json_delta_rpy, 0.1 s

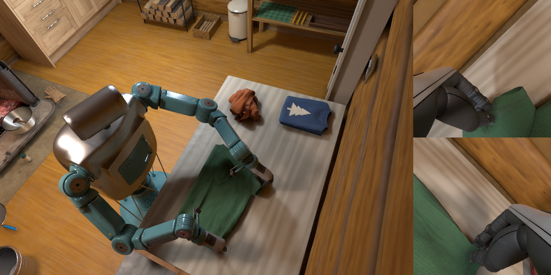R 641 -172 25, 6 0 -100, 100 0 6, 0, tips 15 35 124, 22 50 125, 8 50 125. L 716 160 47, 6 0 -100, -100 0 -6, 0, tips 14 -37 125, 22 -50 126, 5 -50 125. Base. Camera 825 -354 1223, -32 45 -83, 89 43 -11

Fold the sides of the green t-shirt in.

{"right": {"position": {"x": -2.2, "y": -0.4, "z": 4.0}, "rotation": {"roll": 0.1, "pitch": -1.3, "yaw": 0.1}}, "left": {"position": {"x": -6.6, "y": 0.3, "z": 10.2}, "rotation": {"roll": 0.1, "pitch": -1.2, "yaw": 0.0}}}
